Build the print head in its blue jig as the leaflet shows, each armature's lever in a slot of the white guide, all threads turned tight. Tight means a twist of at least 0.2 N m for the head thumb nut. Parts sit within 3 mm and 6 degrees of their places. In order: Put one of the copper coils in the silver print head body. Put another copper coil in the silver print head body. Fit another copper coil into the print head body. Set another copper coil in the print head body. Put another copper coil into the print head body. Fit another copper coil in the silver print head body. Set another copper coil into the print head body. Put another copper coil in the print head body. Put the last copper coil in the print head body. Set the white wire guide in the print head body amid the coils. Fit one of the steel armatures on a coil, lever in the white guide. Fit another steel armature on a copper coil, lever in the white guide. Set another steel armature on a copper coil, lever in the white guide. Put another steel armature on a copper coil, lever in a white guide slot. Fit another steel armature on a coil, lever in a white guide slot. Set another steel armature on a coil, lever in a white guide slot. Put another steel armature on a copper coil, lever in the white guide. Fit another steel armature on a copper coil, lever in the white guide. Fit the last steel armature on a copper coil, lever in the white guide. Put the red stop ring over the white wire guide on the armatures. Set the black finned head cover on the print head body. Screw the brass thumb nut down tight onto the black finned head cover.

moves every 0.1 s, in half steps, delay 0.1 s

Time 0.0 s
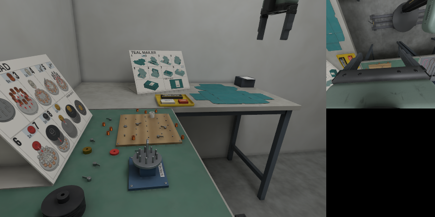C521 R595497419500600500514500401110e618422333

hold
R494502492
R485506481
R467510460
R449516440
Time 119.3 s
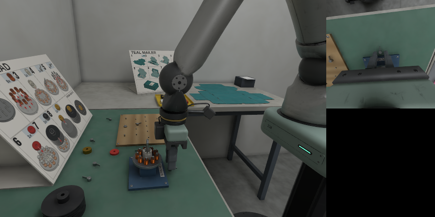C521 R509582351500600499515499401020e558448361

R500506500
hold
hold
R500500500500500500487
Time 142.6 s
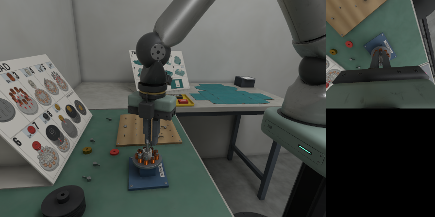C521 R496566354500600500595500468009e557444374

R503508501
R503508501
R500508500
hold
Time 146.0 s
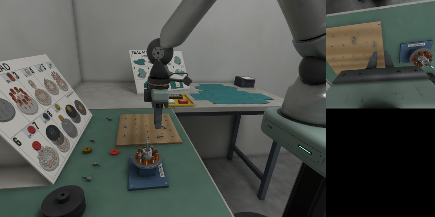C521 R499569386500600499510499400020e559443380

R501520522500524500500
R500518515500514500500
R501514508500508500500
R502508504
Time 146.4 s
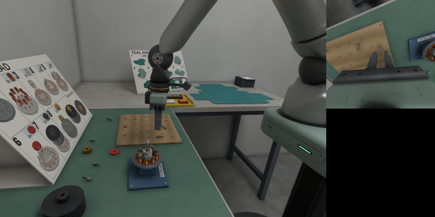C521 R499573391500600499492499400020e556445381

hold
hold
R500500500
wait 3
R500510500500502500500e493506490
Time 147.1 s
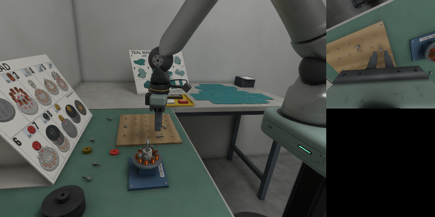C521 R500574392500600499490499400020e556445381

R500520500e487512490
R499528498e484516498
R500530500
R502524499
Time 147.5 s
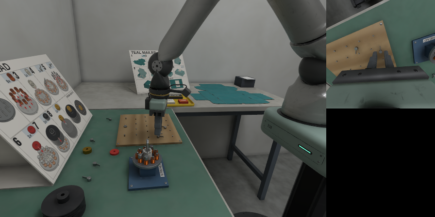C521 R500579392500600499489499401020e553448380

R499514498
R500506500
R500502500
R502500499500500500487
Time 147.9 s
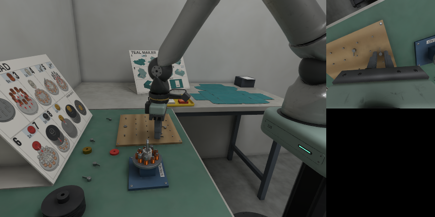C521 R499582391500600499489499401020e551450380

R500500500
hold
hold
R500500500500500500497
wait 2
R499486498
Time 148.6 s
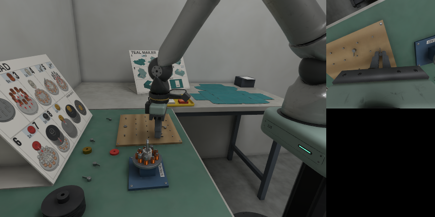C521 R500582391500600499489499401009e551450380

R497470493
R489456470500496500500
R479450444500490500500
R474452426500486500500
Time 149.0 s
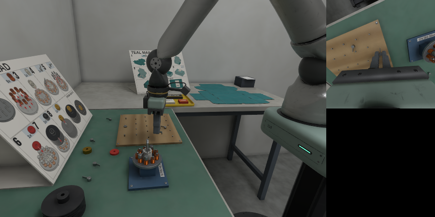C521 R498574387500600499492499400009e554447378

R470458419500484500500
R471466415500484500500
R472472412500484500500
R472478412500484500500
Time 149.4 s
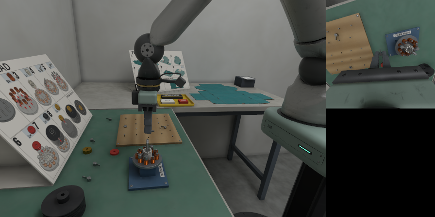C521 R491566368500600499503499400009e558445370

R474484413500484500500
R484498424500486500500
R492510442500488500500
R499516468
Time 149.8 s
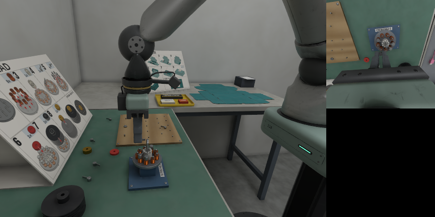C521 R487564351500600500515500401009e557448363

R503516488
R503510497498498501500
R502504499
hold
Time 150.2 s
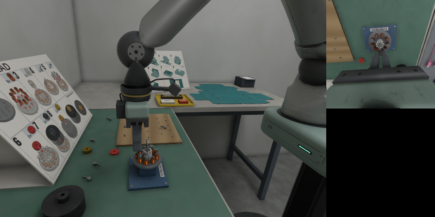C521 R487566348500600499518499402009e556450361

hold
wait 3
R500502500500502500500
R500506500
R500508500502502499500
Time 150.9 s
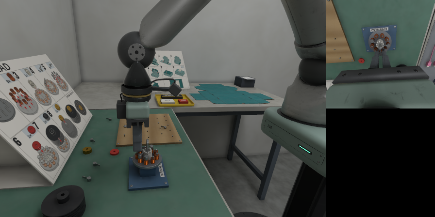C521 R487567348500600499517499401009e556450361

R500506500
R502504499
R500504500
hold
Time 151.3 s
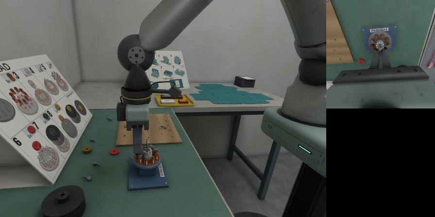C521 R487568348500600500516500401009e555451360

hold
hold
R500500500500500500506
hold
hold
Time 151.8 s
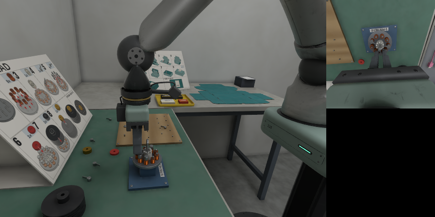C521 R487568348500600500516500401015e555451360

hold
R499484503
R496470511500502500505
R481472541500506500500
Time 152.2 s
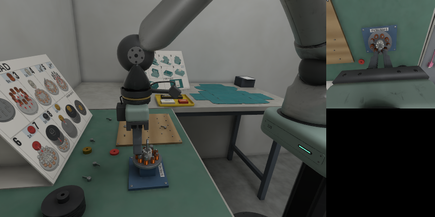C521 R487567348500600500516500401015e555450360

R462484572500510500500
R454496588500512500500
R454502593500514500500
R453506596500514500500
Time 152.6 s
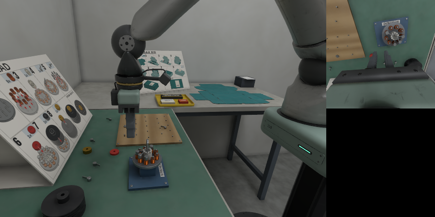C521 R480563361500600500509500400020e553451367

R453510596500514500500
R454510593500514500500
R453512591500512500500
R453514591501512502500
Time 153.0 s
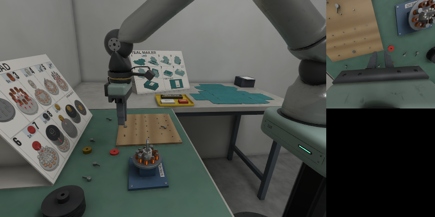C521 R470564383501600500498500400020e545457376

R452516594501514502500
R454516593500514500500
R453518591500512500500
R453522591501512502500
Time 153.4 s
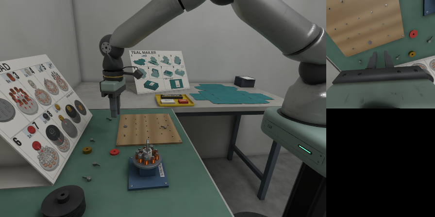C521 R459568403501600500488500401020e538467387

R456524588501512502500
R462524576500512500500
R470524560500510500500
R481522537
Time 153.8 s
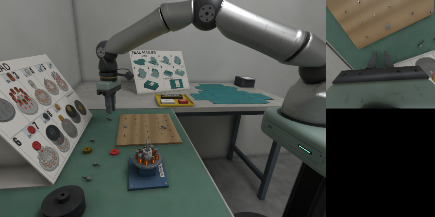C521 R450573422501600500479500402020e531483398

R490516517501502502500
R496508506
R498504501
hold
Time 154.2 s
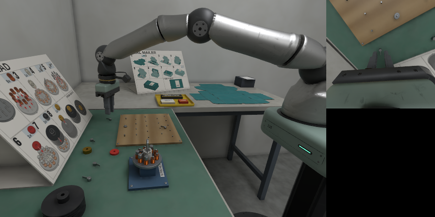C521 R447576428500600500477500403020e529490402

R500500500
hold
hold
R500510500
R500520500
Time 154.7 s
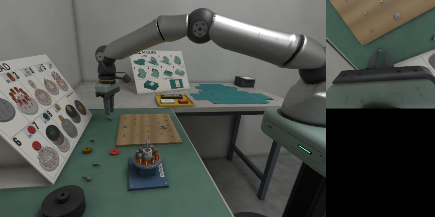C521 R447577428500600500477500403020e529490402

R500528500
R500528500
R500524500
R498516501
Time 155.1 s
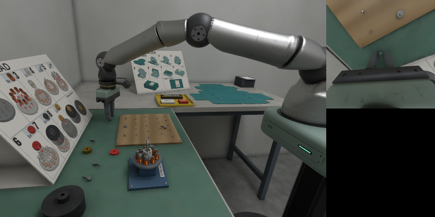C521 R447583428500600500477500403020e529493402

hold
R500500500
R500500500500502500487
R500500500
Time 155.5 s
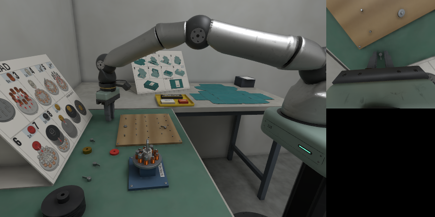C521 R447584428500600500476500403019e528495403

hold
hold
R500500500500498500497
R500500500500500500504
hold
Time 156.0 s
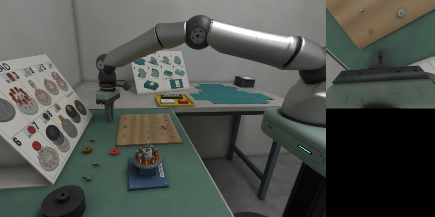C521 R447584428500600500476500403009e528495403

hold
hold
hold
R501482497498498501505
R507464490
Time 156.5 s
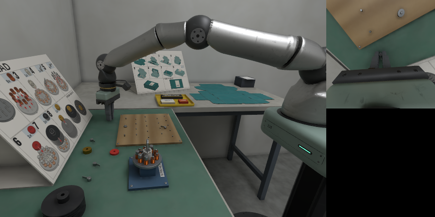C521 R447584428500600500476500403009e528495403

R526452469500500500500
R545448443e525404447
R557448426
R562454422501498497500
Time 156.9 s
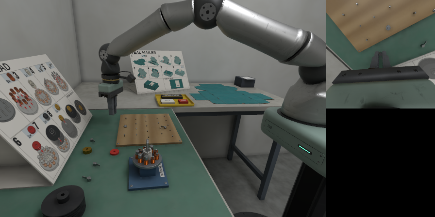C521 R454573419499600500476499403009e532480396

R561462420
R562466418499498498500
R561468416
R561470416500498500500
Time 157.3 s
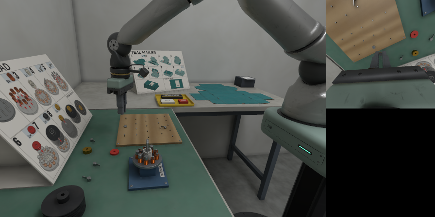C521 R468564401500600500478500403009e542461384

R563472415
R563474415499498498500
R560478414499498498500
R559484412
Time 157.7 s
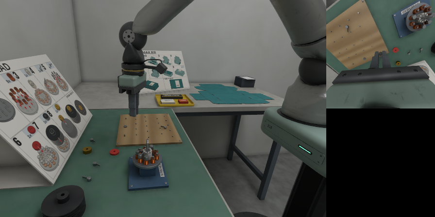C521 R481558382500600500479500402009e553448375

R561488411500498500500
R559492410
R556502409499498498500
R549516413
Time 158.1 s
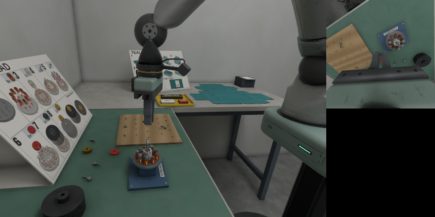C521 R495556362500600500480500402009e564441367

R530532430
R513544450500498500500
R500540476
R495524494
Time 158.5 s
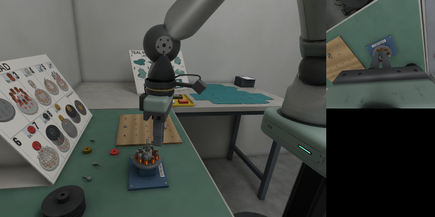C521 R500564348500600500482500402009e565442359

R496512500
R497506499
R498502501
hold
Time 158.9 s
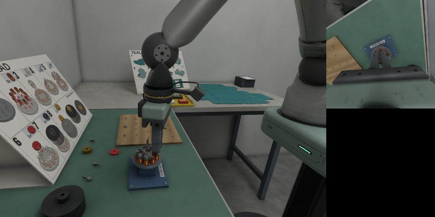C521 R500566347500600500482500402009e563444358

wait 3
R500502500
R502506499
R502506499
R500506500
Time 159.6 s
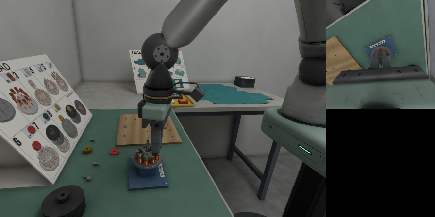C521 R500567348500600500482500402009e563444358

R500508500
R500508500
R500506500
R500502500
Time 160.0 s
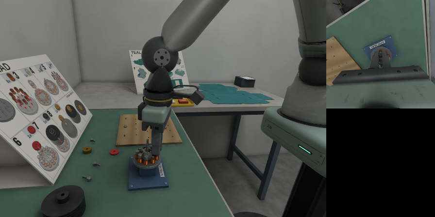C521 R500568348500600500482500402009e562445358

hold
hold
R500500500500500500510
R500500500500500500506
hold
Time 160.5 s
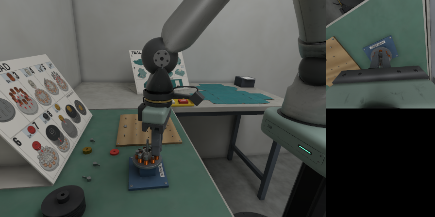C521 R500569348500600500482500402019e562445358

hold
hold
hold
R500484500
R497464499500500500505
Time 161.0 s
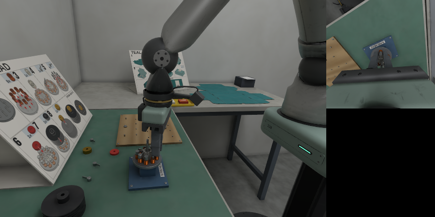C521 R500568348500600500482500402015e562445358

R480444496500502500500
R459434492
R433458486500504500500
R411494483500506500500
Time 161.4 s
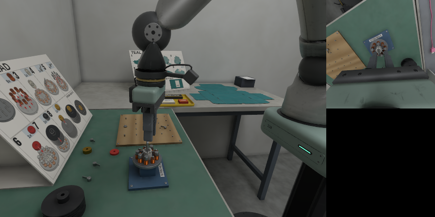C521 R493556346500600499480499402020e565443359

R403526480500506500500
R408542480500506500500
R413554482
R419560481500504500500
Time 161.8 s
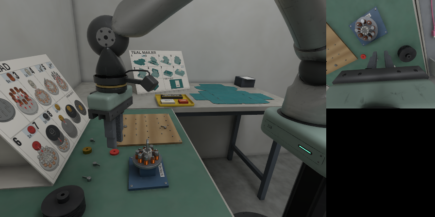C521 R473562342501600500476500403020e552456356

R436558485499504503500
R453552488499502503500
R473536493
R488524497
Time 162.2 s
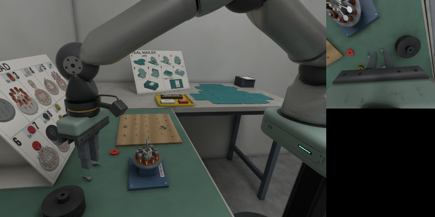C521 R460574339500600500474500403020e540474354

R496512500
R497506499500502500500
hold
hold
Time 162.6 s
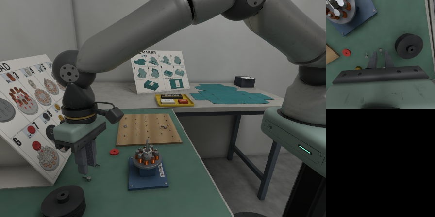C521 R459576339500600500473500404020e539478354

hold
R499504503500502500500
R498510501500506500500
R499516498500512500500
R501520497500516500500
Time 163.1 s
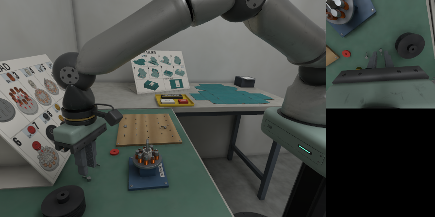C521 R458577339500600500470500405020e538479354

R500522500500514500500
R500522500500508500500
R499518498
R499514498
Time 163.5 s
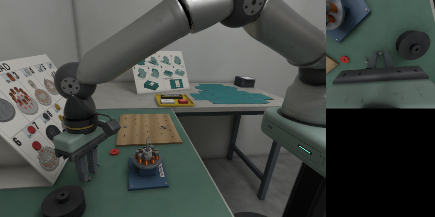C521 R458582339500600500462500408020e537481353

R500508500
hold
hold
R500500500500500500487
Re504500494
